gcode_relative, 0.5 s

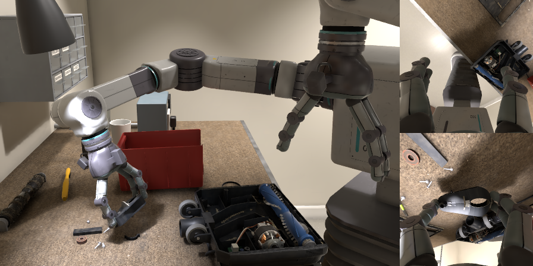R 551 -434 63, -21 27 -94, -94 -32 12, 91, tips 0 -58 146, 12 50 147, -12 52 147. L 490 -13 281, 0 0 -100, 0 -100 0, 126, tips 0 75 145, 12 -74 147, -12 -74 147. Camera 1005 203 486, -70 -64 -31, -68 74 0

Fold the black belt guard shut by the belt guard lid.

T1 G91 G1 X6.8 Y-6.6 Z-6.6 A18.1 B9.8 C2.1 S76.3
T2 G91 G1 X0.0 Y0.1 Z0.0
